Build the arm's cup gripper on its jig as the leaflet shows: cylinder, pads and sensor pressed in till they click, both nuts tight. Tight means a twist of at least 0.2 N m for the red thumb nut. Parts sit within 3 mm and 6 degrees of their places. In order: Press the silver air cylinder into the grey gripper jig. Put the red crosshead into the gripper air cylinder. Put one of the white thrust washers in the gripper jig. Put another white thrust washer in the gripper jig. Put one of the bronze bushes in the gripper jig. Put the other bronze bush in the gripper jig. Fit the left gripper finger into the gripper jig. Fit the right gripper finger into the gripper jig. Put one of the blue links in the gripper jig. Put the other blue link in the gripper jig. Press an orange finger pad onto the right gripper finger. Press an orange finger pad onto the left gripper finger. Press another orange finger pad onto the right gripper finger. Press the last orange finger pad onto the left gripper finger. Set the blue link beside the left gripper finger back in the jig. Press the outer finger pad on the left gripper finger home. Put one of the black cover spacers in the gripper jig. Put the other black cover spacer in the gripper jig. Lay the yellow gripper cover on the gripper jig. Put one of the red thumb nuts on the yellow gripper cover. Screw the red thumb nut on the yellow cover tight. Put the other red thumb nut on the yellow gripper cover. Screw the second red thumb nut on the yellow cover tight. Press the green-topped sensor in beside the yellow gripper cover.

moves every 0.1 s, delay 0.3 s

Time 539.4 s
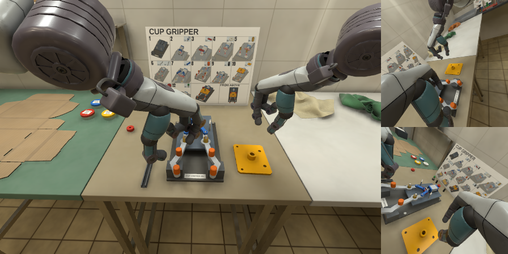C536 R551570349500600499453501588011t521536653i523579655m508555593e658522261 L491566320499600500425499434032t524478638i524406640m509446592e360490280

Lt500495499
Lt501499500i501505500
Lt500501500
Lt500499500
Lt500497500
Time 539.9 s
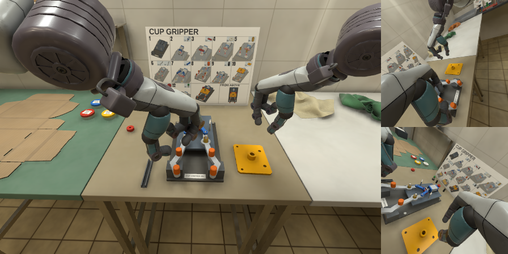C536 R551570349500600499453501588011t521536653i523579655m508555593e658522261 L491566320499600500425499434014t524466633i526418635m509446592e360490280

Lt500500499i500501499
Lt500497498i500504498m500500498
Lt500498500i499500500m500500501
L501500504500503500500t500498500i500501500m499500500
L502501508500506500500t500499501i500498501m500500501
L502503511499508500500
L502504513499510499500
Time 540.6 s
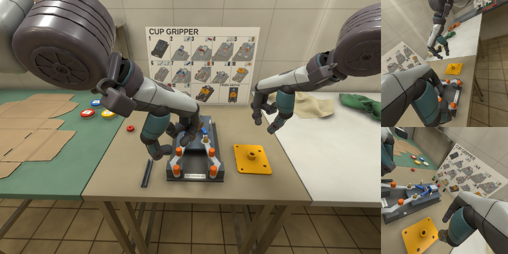C536 R551570349500600499453501588011t521536653i523579655m508555593e658522261 L491566320499600500425499434009t524464632i526423634m509446592e360490280

L502503514500510499500
L502503514500510499500
L502503514499510500500
L502503514499511500500
L503503514500511500500
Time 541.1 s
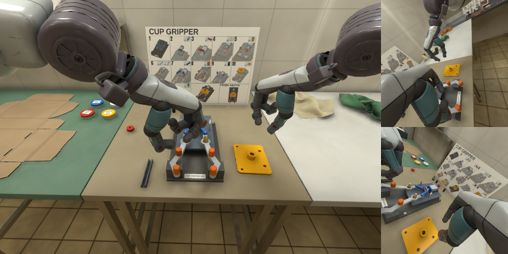C536 R551570349500600499453501588011t521536653i523579655m508555593e658522260 L492568326500600499415499447009t524463633i526421635m509446592e361493282

L503503513500510499500
L502504513499510499500
L502504514499510500500
L502503514500510500500
L502503514500510500500
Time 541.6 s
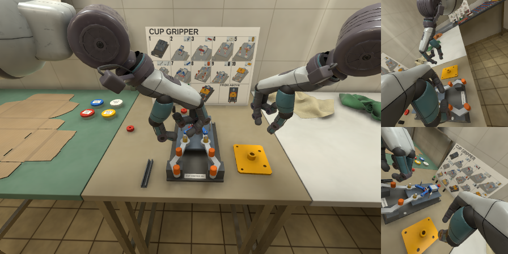C536 R551570349500600499453501588011t521536653i523579655m508555593e658522261 L494569333500600499407499465009t524463633i526421635m509446592e363498288

L502503513499511500500
L503503513499511500500
L503504514499510500500
L502504514499510500500e510515514
L502503514500510500500
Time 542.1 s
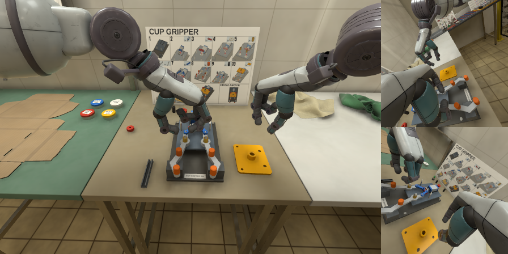C536 R551570349500600499453501588011t521536653i523579655m508555593e658522261 L495571341500600497401499484009t524463633i526421635m509446592e366504294

L502503513500510500500
L503503513499510500500
L503504514499510500500
L503503514500510500500
L503503514500511500500
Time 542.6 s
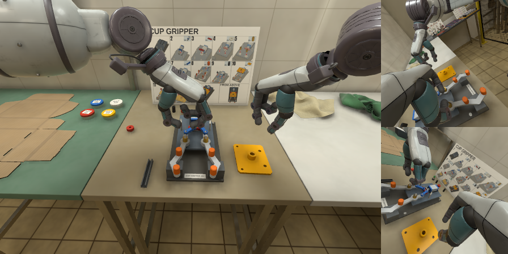C536 R551570348500600499453501588011t521536653i523579655m508555593e658522260 L496573348499600496400499503009t524463633i526421635m509446592e372511301

L502504513499511500500
L502503514499510501500
L503503514500510501500
L503503513500510500500
L502503511500508500500
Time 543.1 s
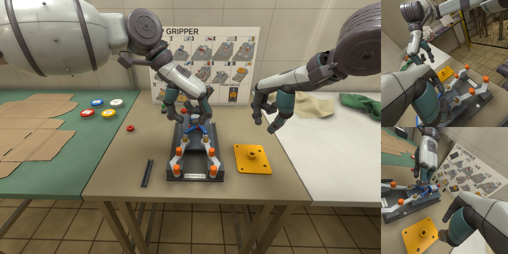C536 R551570349500600499453501588011t521536653i523579655m508555593e658522261 L497574355499600495403500523009t524463633i526421635m509446592e379516308

L502502509500506501500
L501501505500504501500
hold
hold
hold
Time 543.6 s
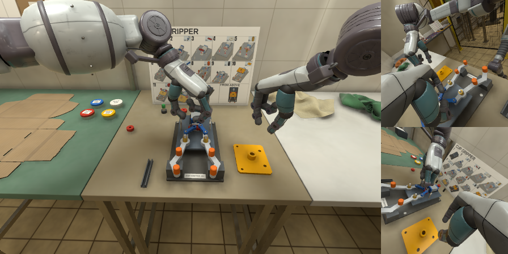C536 R551570348500600499453501588011t521536653i523579655m508555593e658522260 L498576361498600495408500538009t524463633i526421635m509446592e387519313

L499506497
L497512494
L497515494
L497514495500501500500
L498513497
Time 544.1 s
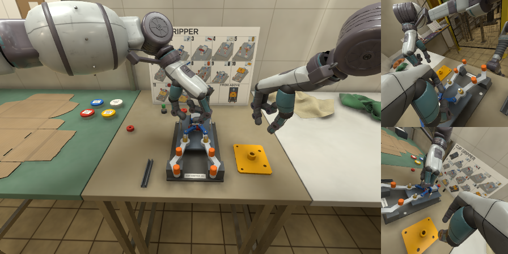C536 R551570349500600499453501588011t521536653i523579655m508555593e658522261 L498578361497600495408499540009t524463633i526421635m509446592e387519314

L499512499
L500510500
L500508500
hold
L500501500
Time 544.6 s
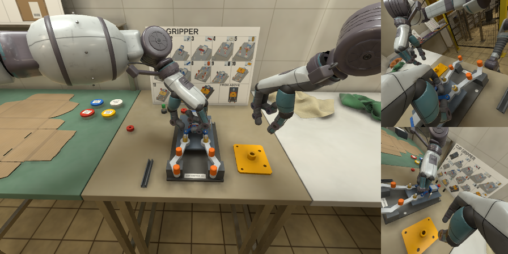C536 R551570348500600499453501588011t521536653i523579655m508555593e658522260 L497585359497600495409499541009t525463633i526421635m509446592e385522313

L500500500t500498500i500502500
Lt499495500i500505500
hold
Lt500496500i501505500
Lt500502500i501505500
Li500505500
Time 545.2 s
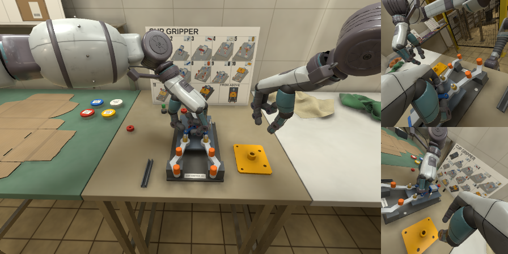C536 R551570349500600499453501588011t521536653i523579655m508555593e658522261 L497586359497600495409499541006t524461633i526423635m509446592e385523313

Lt500500499i500500499
Lt500496498i500501498m500500498
Lt500494498i500501498m500501496
L500500500i500502499
Li500503499m500500496
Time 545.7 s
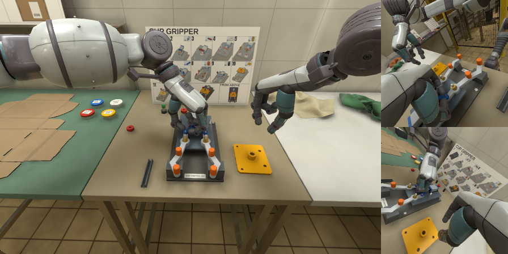C536 R551570349500600499453501588011t521536653i523579655m508555593e658522261 L497586359497600495409499541003t524461633i527429635m509446592e385523313

Lm500500496
Lt501496499m500500496
Lm500500496
Lm500500496
Lt501495498i501503499m500500496
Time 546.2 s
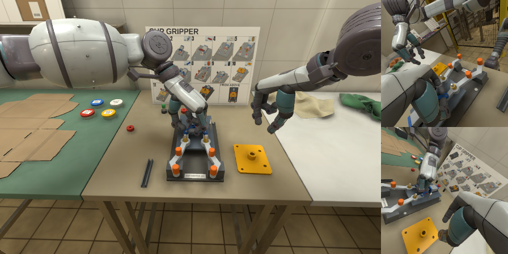C536 R551570349500600499453501588011t521536653i523579655m508555593e658522260 L497586359497600495409499541001t524458633i527429635m509446587e385523313

Lm500499497
Lm500499498
Lm500498498
hold
hold
